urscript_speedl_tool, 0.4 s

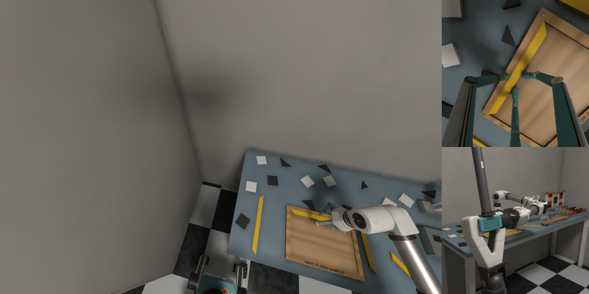R 477 834 138, 4 99 16, -23 16 -96, 33, tips 0 -23 199, 20 11 199, -20 11 200. Base. Camera 862, -1 83 56, 100 1 0

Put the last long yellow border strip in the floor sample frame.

speedl(in_tool([-0.149, 0.035, -0.043, -0.02, -0.05, -0.69]), a=5)
rq_move(199)
set_thumb([0.000, -0.008, 0.000])
set_index([0.007, 0.005, 0.000])
set_middle([-0.005, 0.005, -0.003])
set_base([0.000, 0.000, 0.000])
